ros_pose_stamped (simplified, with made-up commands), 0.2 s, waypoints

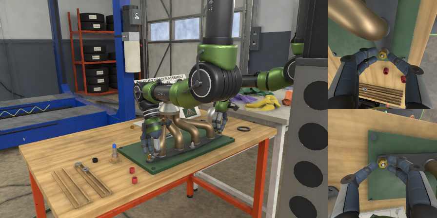R 404 -213 57, -3 14 -99, -22 97 15, 23, tips 0 -21 145, 12 20 147, -12 19 146. L 399 205 58, 21 -3 -98, -97 13 -21, 23, tips 0 20 145, 12 -20 147, -12 -19 147. Base. Camera -311 693 453, 76 -60 -25, -62 -78 -1
right_pose: {position: {x: 0.4035, y: -0.2134, z: 0.0571}, orientation: {x: 0.110, y: -0.991, z: -0.073, w: 0.009}}
right_gripper: {position: 0.0229}
right_thumb: {thumb_x: 0.0000, thumb_y: -0.0208, thumb_z: 0.1451}
right_index: {index_x: 0.0115, index_y: 0.0199, index_z: 0.1465}
right_middle: {middle_x: -0.0115, middle_y: 0.0186, middle_z: 0.1461}
left_pose: {position: {x: 0.3992, y: 0.2045, z: 0.0575}, orientation: {x: -0.656, y: 0.747, z: -0.082, w: 0.071}}
left_gripper: {position: 0.0228}
left_thumb: {thumb_x: 0.0000, thumb_y: 0.0203, thumb_z: 0.1455}
left_index: {index_x: 0.0115, index_y: -0.0199, index_z: 0.1466}
left_middle: {middle_x: -0.0115, middle_y: -0.0192, middle_z: 0.1466}
base: {forward: 0.0000, left: 0.0000, turn_left: 0.000}

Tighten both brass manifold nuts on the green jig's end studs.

right_pose: {position: {x: 0.4050, y: -0.2126, z: 0.0561}, orientation: {x: 0.424, y: -0.904, z: -0.045, w: 0.019}}
right_gripper: {position: 0.0233}
right_thumb: {thumb_x: 0.0000, thumb_y: -0.0209, thumb_z: 0.1450}
right_index: {index_x: 0.0115, index_y: 0.0194, index_z: 0.1459}
right_middle: {middle_x: -0.0115, middle_y: 0.0189, middle_z: 0.1463}
left_pose: {position: {x: 0.3991, y: 0.2032, z: 0.0558}, orientation: {x: -0.865, y: 0.496, z: -0.040, w: 0.064}}
left_gripper: {position: 0.0234}
left_thumb: {thumb_x: 0.0000, thumb_y: 0.0209, thumb_z: 0.1454}
left_index: {index_x: 0.0115, index_y: -0.0199, index_z: 0.1462}
left_middle: {middle_x: -0.0115, middle_y: -0.0191, middle_z: 0.1466}
base: {forward: -0.0001, left: 0.0000, turn_left: 0.000}
